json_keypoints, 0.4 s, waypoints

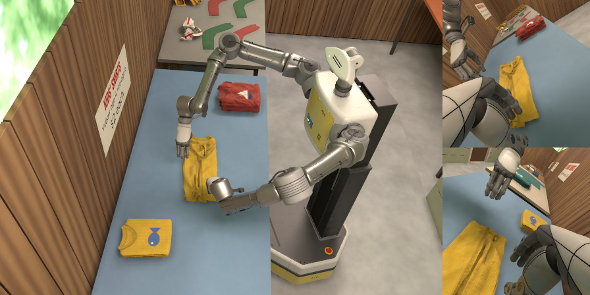R 685 -145 147, -1 0 -100, 37 93 0, 35, tips 14 25 134, 25 76 135, 7 76 135, -11 77 131. L 597 123 132, -1 0 -100, -3 100 0, 35, tips 14 -25 134, 25 -76 135, 6 -76 135, -12 -77 131. Base. Camera 877 1109 1590, -19 -64 -74, -97 23 4
{"right": {"points": [685.8, -145.2, 267.3, 674.8, -170.9, 147.4, 695.1, -119.8, 147.2], "thumb": [14.4, 25.0, 134.1], "index": [24.8, 76.0, 135.3], "middle": [6.6, 76.3, 135.3], "ring": [-11.4, 76.9, 131.5]}, "left": {"points": [597.8, 123.6, 251.8, 596.2, 150.6, 131.7, 597.6, 95.8, 131.8], "thumb": [14.4, -25.2, 134.0], "index": [24.8, -76.1, 135.2], "middle": [6.4, -76.2, 135.5], "ring": [-11.7, -76.6, 131.3]}, "base": [0.0, 0.0, 0.000]}

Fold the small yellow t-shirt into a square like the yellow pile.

{"right": {"points": [709.1, -7.6, 199.1, 701.1, -41.0, 80.9, 713.3, 12.1, 77.7], "thumb": [14.5, 24.8, 134.1], "index": [24.8, 77.0, 135.3], "middle": [6.6, 77.3, 135.3], "ring": [-11.4, 77.9, 131.5]}, "left": {"points": [596.9, 80.9, 195.0, 598.8, 101.0, 73.5, 591.4, 46.7, 76.9], "thumb": [14.5, -24.9, 134.0], "index": [24.7, -77.1, 135.2], "middle": [6.4, -77.2, 135.5], "ring": [-11.7, -77.7, 131.3]}, "base": [0.0, 0.1, 0.000]}
